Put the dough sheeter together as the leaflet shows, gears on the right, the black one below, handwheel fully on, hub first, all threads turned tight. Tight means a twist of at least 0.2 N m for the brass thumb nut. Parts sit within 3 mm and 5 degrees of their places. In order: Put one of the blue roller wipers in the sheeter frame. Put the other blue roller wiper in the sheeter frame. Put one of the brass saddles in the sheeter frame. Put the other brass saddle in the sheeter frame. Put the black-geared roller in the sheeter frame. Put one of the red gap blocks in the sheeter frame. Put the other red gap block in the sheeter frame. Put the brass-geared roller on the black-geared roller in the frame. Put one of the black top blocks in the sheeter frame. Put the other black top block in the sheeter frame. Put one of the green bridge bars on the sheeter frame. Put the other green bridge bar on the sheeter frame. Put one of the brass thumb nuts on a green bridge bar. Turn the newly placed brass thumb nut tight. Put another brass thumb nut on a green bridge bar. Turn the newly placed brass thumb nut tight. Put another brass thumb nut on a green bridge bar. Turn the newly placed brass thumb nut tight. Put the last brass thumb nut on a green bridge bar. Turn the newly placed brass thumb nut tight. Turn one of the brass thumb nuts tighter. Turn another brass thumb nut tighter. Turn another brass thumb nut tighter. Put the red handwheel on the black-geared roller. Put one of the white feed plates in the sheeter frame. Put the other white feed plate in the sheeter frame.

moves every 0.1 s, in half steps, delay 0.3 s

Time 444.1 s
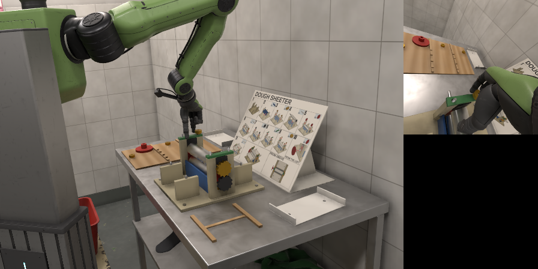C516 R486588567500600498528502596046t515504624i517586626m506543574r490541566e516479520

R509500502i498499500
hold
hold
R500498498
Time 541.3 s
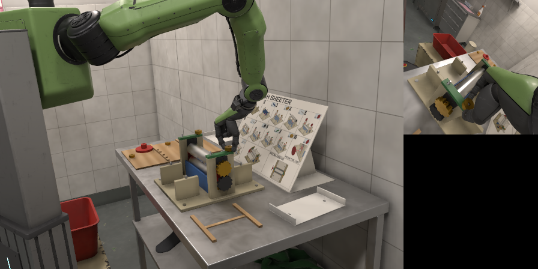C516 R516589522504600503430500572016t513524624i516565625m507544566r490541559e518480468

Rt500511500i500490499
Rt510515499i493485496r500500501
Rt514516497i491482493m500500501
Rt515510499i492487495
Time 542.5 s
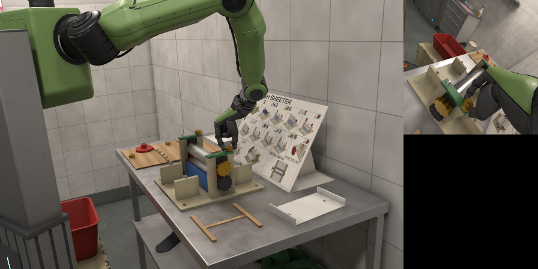C516 R516589522504600503430500572003t503533624i524558626m507544570r490541562e518480468

Rt509494501i497503500
Rt509491501i497506500
Ri498506500
Rt501497501i504503500
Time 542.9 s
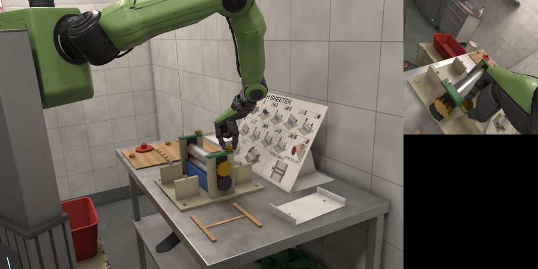C516 R516589522504600503430500572005t505532623i518559626m507544571r490541562e519480468

Rt491501500i510499500
Rt486506500i513495500
Rt488508500i512493500
Rt496509500i504491499
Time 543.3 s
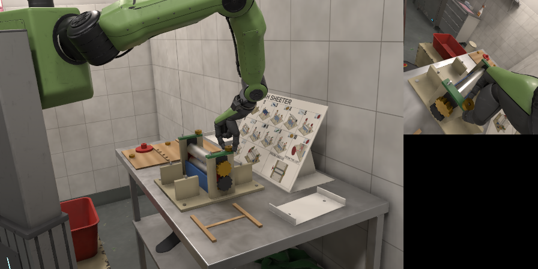C516 R516589521504600504430500572017t513523624i517565626m507544571r490541562e518480468

Rt507513499i496487497
Rt513516498i490481494
Rt515510499
Ri492484494
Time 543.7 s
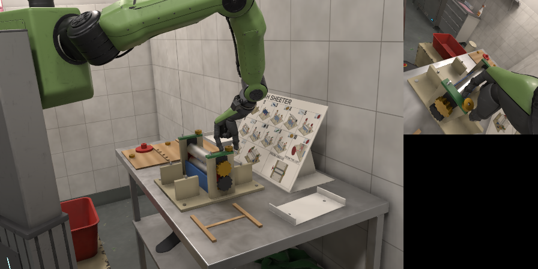C516 R516589522504600503431500572007t499530625i532560626m507544571r490541562e518480468

Rt513510498
Ri492485493
Rt513511497
Rt514512497
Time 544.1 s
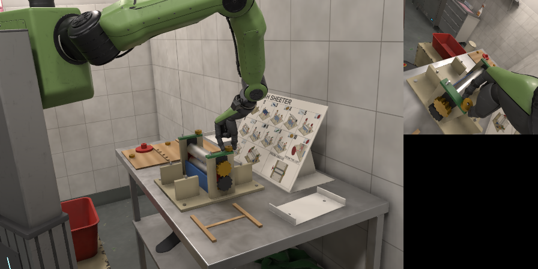C516 R516589522504600504431500572002t504533625i528558626m507544571r490541562e518480468

Rt515512496i495485493
Rt515513496
hold
Rt506495501i499501500
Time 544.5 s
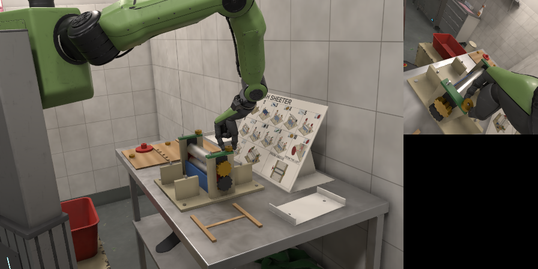C516 R516589522504600503430500572003t504533624i524559626m507544571r490541562e518480468

Rt505492501i500504500
Rt504491501i501505499
Rt501495501i503503500
Rt495500500i505500500
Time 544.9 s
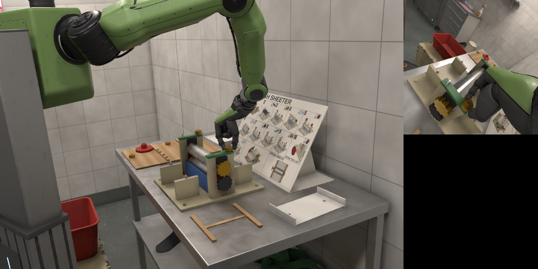C516 R516589522504600503430500572007t505531623i520561626m507544571r490541562e518480468

Rt492504500i508496500
Rt491506500i508494500
Rt496507500i505494499
Rt504510500i498490498
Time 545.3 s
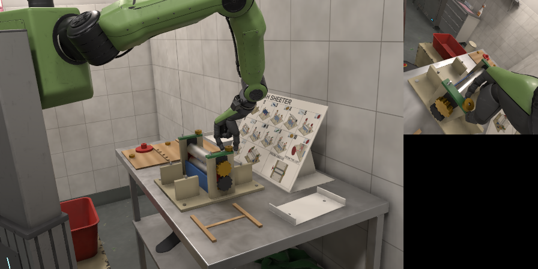C516 R516589522504600503431500572015t505524624i525564626m507544571r490541562e518480468

Rt512515499i491483495
Rt514516498i490483494
Rt515509499i493488495
hold
